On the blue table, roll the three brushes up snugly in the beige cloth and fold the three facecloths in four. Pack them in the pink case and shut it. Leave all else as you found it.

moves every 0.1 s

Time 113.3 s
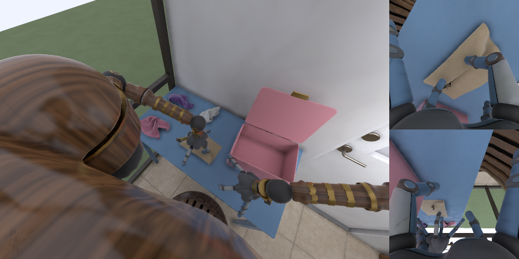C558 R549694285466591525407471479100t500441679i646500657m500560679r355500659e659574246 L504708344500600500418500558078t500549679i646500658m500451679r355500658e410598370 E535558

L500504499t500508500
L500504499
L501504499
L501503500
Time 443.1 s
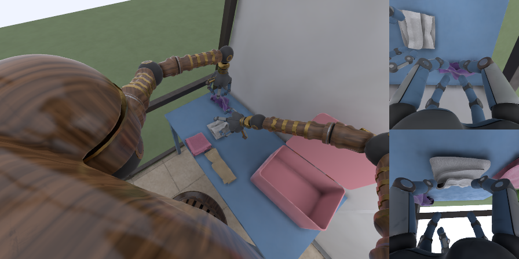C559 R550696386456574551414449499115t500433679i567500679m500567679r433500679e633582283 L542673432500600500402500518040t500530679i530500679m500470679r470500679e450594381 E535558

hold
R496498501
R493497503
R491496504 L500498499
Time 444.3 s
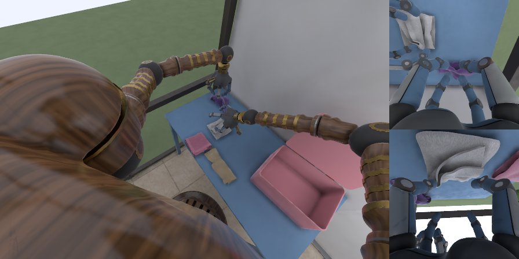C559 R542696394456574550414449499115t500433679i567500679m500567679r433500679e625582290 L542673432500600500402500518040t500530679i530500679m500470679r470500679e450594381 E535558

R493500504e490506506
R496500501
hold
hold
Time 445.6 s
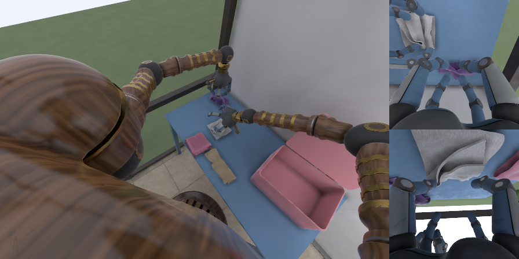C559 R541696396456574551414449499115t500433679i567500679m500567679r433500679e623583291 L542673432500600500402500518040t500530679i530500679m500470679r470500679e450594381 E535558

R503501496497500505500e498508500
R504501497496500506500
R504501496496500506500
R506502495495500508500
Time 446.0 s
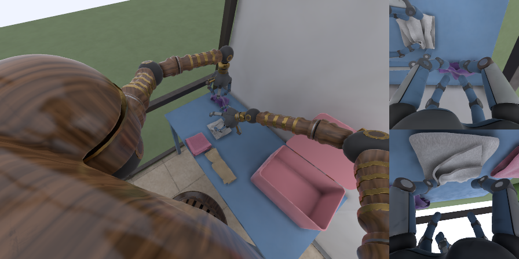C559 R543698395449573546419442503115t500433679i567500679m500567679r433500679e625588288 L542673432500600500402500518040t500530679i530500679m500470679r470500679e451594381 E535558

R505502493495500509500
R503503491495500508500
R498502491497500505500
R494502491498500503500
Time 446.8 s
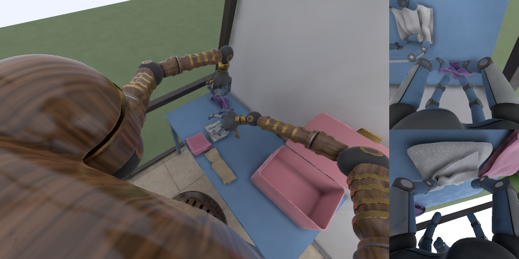C558 R538700389441570541425434507115t500433679i567500679m500567679r433500679e627601281 L542673432500600500402500518040t500530679i530500679m500470679r470500679e450594381 E535558

R488498497e492504505
R488497499e492505505
R488497502e490506506
R489497505e489507505
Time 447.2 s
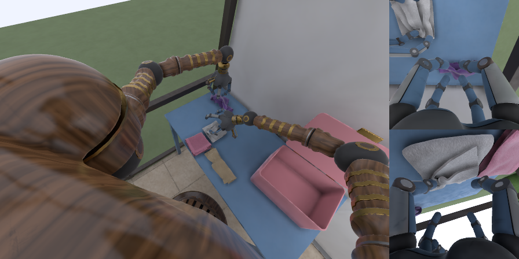C558 R533700390441570540425434507115t500433679i567500679m500567679r433500679e625599284 L542673432500600500402500518040t500530679i530500679m500470679r470500679e450594381 E535558

R490497506t500498500e488509505
R490497505e488509505
R494497503e492508502
R498497500
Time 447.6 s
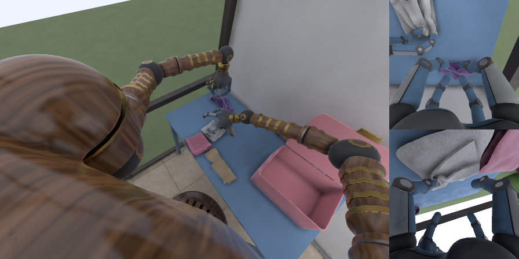C559 R530699392441570540425434507116t500431679i567500679m500567679r433500679e622599286 L542673432500600500402500518040t500530679i530500679m500470679r470500679e451594381 E535558

Rt500500501
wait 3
R499498499
R499498500
hold
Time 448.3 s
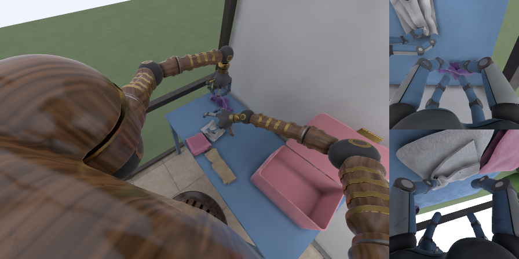C558 R530699393441570540425434507116t500432679i567500679m500567679r433500679e621599286 L542673432500600500402500518040t500530679i530500679m500470679r470500679e450594381 E535558

Rt500500499
hold
hold
R505490498t500505500i495500500m500495500r505500500
R510482497t500511501i489500500m500490501r511500500
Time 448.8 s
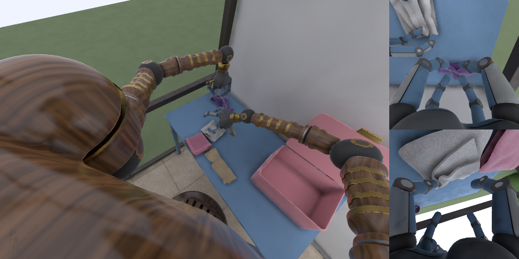C559 R532697392441570541425434507110t500435679i565500679m500565679r435500679e622598286 L542673432500600500402500518040t500530679i530500679m500470679r470500679e451594381 E535558

R512481496500500498500t500512500i488500500m500488500r512500500
R511484494499499495500t500512500i488500500m500488500r512500500e503481507
R510487493497498492500t500512500i487500500m500488500r512500500e498472513
R509490492496497489500t500512500i487500500m500488500r513500500e494469515
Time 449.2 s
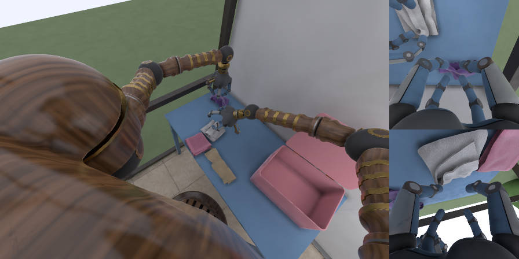C558 R536692390447576537420441508078t500452679i549500679m500550679r451500679e625587288 L542673432500600500402500518040t500530679i530500679m500470679r470500679e450594381 E535558

R510491491496497488500t500512500i487500500m500488500r513500500e492468515
R511491491495498488500t500507500i489500500m500488500r512500500e488468517
R511491491495498488500t500504499i494500498m500495498r505500498
R510491490496497488500t500502500i497500500m500498500r502500500
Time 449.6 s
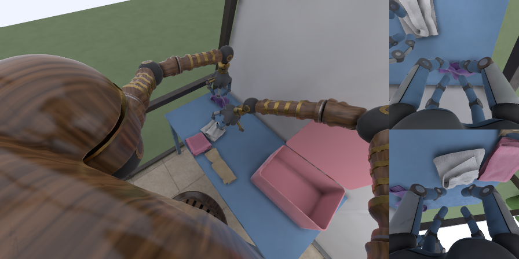C559 R542689387461587530410457508057t500461678i537500678m500538678r463500678e622569295 L542673432500600500402500518040t500530679i530500679m500470679r470500679e450594381 E535558

R510493490495497488500t500501500i498500500m500499500r502500500
R509496491494497488500t500503499i494500499m500494499r506500499
R508498491493497489500t500502500i499500500m500499500r502500500
R508500491492497490500t500501500i498500500m500499500r502500500e483498511
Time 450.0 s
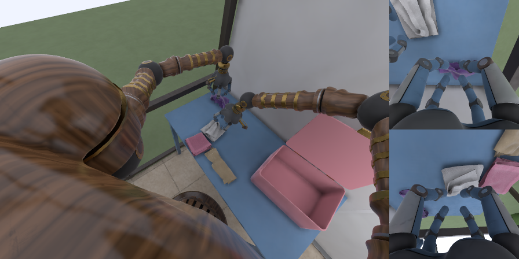C559 R546688383473594522404471507052t500464678i534500678m500535678r466500678e617561299 L542673432500600500402500518040t500530679i530500679m500470679r470500679e451594381 E535558

R508501491492496490500t500504499i495500498m500495498r505500498e482498513
R508500491493496490500t500500501i501500500m500500501r499500500e482501511
R507499491493497490500i503500501m500501501e485507509 Le506499501
R508500490492497489500e486512507
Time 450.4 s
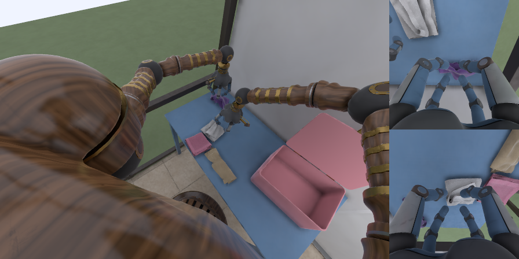C559 R551690379489599508401488504052t500464679i535500679m500535679r466500678e611559303 L542673432500600500402500518040t500530679i530500679m500470679r470500679e451594381 E535558

R508500491493496489500r498500501e484512509
R507502491493497491500e482509509
R504500494496498494500
hold
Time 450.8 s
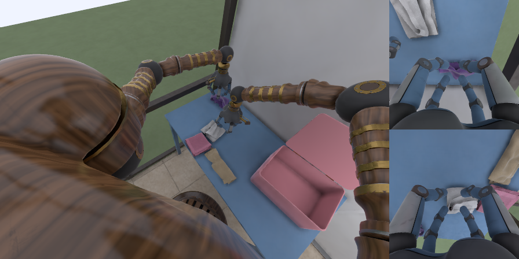C559 R553691376499600500400499500052t500464679i535500679m500536679r464500679e605560305 L542673432500600500402500518040t500530679i530500679m500470679r470500679e451593381 E535558

hold
hold
R502499498500502500500t500498499i503500500m500502500r498500500 L498499496501501500500t500502500i502500500m500498500r497500500
R503500497t500493499i508500500m500508500r492500500e503513498 L495501493501502501500t500508500i508500500m500492500r492500500
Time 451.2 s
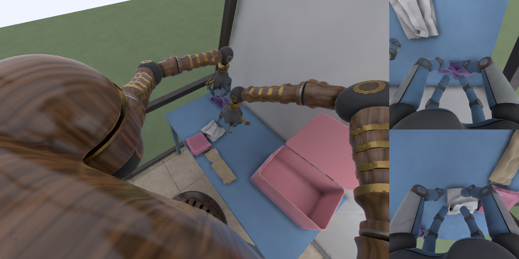C559 R554691376500600500400500501053t500463679i536500679m500536679r464500679e605560306 L542674432500600500402500518041t500531679i530500679m500470679r470500679e450594381 E535558

R503500496500503500500t500487500i513500500m500513500r487500500e506518497 L494501492t500513500i513500500m500487500r487500500
R503500496500503499500t500484500i516500500m500517500r483500500e504514497 L494501492500501501500t500516500i517500500m500483500r483500500
R503500495500503499500t500483500i518500500m500518500r482500500 L495501492500502501500t500516500i518500500m500482500r482500500
R503499496500502500500t500483500i518500500m500518500r482500500 L495500493500502501500t500517500i518500500m500482500r482500500
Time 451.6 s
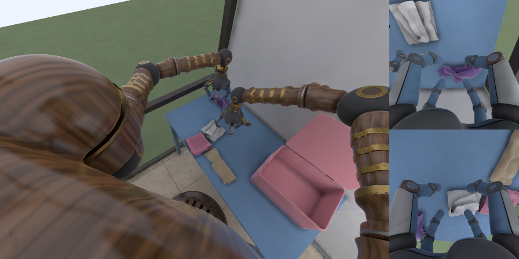C559 R555692375501600500400501506095t500442679i556500679m500556679r444500679e608563304 L539675429498600501402498521082t500552679i550500679m500450679r450500679e447595381 E535558

R503500496500502500500t500483500i518500500m500518500r482500500 L494502492500502501500t500517500i518500500m500482500r482500500
R503500497500503500500t500483500i518500500m500518500r482500500 L494501492501502501500t500517500i518500500m500482500r482500500
R503500496500503499500t500483500i518500500m500518500r482500500 L494501492501502501500t500517500i518500500m500482500r482500500
R504500496500503499500t500483500i518500500m500518500r482500500 L494501492500502501500t500517500i518500500m500482500r482500500
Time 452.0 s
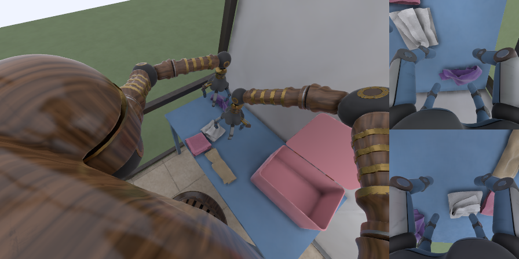C559 R556692374502600500401502510140t500420679i579500679m500579679r421500679e608563304 L536677426497600502403496524127t500574679i573500679m500427679r427500680e444596380 E535558

R503499496500503500500t500483500i518500500m500518500r482500500 L494501492500502501500t500517499i518500499m500482499r482500499
R503499496500503500500t500484500i518500500m500518500r482500500 L495501492t500517499i518500499m500482499r482500499
R503500496500502499500t500486500i517500499m500517499r483500499 L495501492500501502500t500516500i518500500m500482500r482500500
R504500497500502499500t500490500 L494501492500502502500t500514501i518500500m500482500r482500500
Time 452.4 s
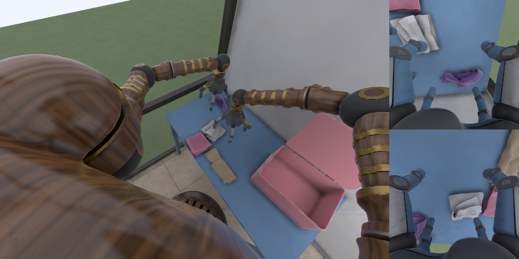C559 R558693373502600499401502514179t500401679i599500680m500599679r401500679e609563304 L534678424495600502404495526167t500594679i593500679m500407679r407500679e442597380 E535558

R503499497500503500500t500494500m500506500 L494501492501502501500t500509501
R503499496500503500500t500496500m500502500r498500500 L494502492501502501500t500506500
R503500496500503500500t500499500i501500500 L494501492500502501500t500505499
R503500496500503499500 L495501492500502501500t500502499
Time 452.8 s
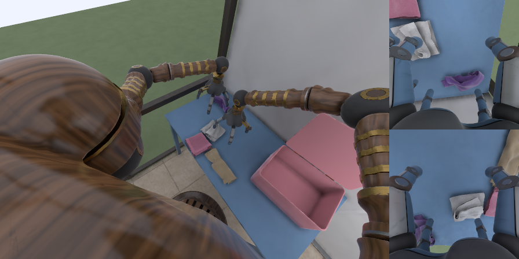C559 R559694372502600499402503519191t500394679i605500679m500605679r395500679e610563303 L530679421494600503405493529191t500606679i605500679m500395679r395500679e439598379 E535558

R503500496500502499500t500501500 L495501493
R503499496500502500500 L495501492500502501500t500499500e500500500
R504499496500503500500 L494501492500502502500
R503500496500503500500 L494501492
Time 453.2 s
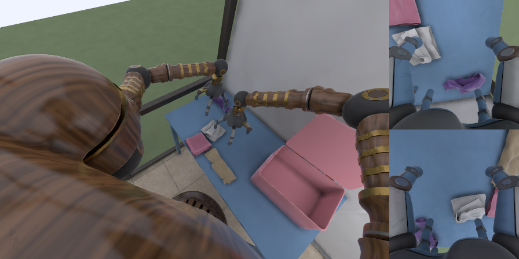C559 R561694371503600499403503523190t500395679i605500679m500605679r395500679e611563303 L528681418492600503406491532190t500605679i605500679m500395679r395500679e437597378 E535558

R503500496500502499500 L494501492501502501500
R503500496500502499500 L494501493501502501500
R503499497500503500500 L494501493500502501500
R503500496500503500500 L495502492500502501500
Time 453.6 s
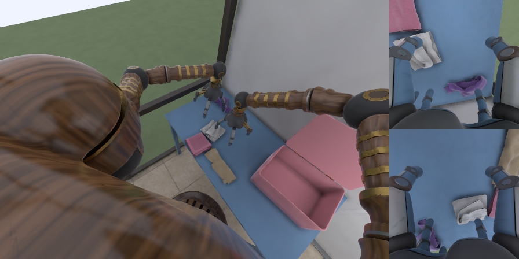C559 R562695370504600498404504526190t500395679i605500679m500605679r395500679e612563302 L526682415491599504407490534190t500605679i605500679m500395679r395500679e434598378 E535558

R504500496500503499500 L495501492
R504500496500503499500 L494501492501501501500
R503499497500503500500e504514497 L494501492501502502500
R503499496500502500500e505515496 L495501492500502502500
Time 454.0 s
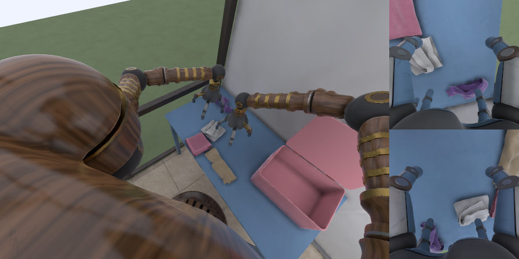C558 R563695369504600498405505530190t500395679i605500679m500605679r395500679e613564301 L523683413489599506408488536190t500605679i605500679m500395679r395500679e432599377 E535558

R504500496500502499500e502512498 L495501493500502501500
R503500496500503500500e499506500 L494501493500502501500
R503501496500503500500e499505500 L493502492500502501500
R503499497500503499500e499506500 L494500493501502501500
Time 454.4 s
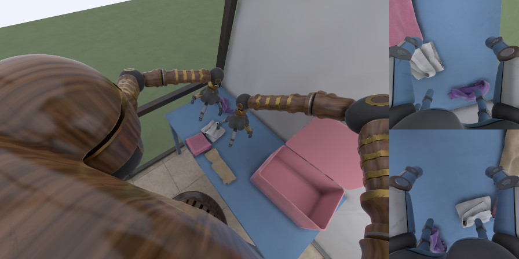C558 R565697368505600497406506535190t500395679i605500679m500605679r395500679e614566300 L520686410488599506409486540190t500605679i605500679m500395679r395500679e429599376 E535558

R503500496500503499500e499507500 L495502492
R503499496500502500500 L495501492500501501500
R504499496500502500500 L494501492500502502500
R503500496500503499500 L494501492
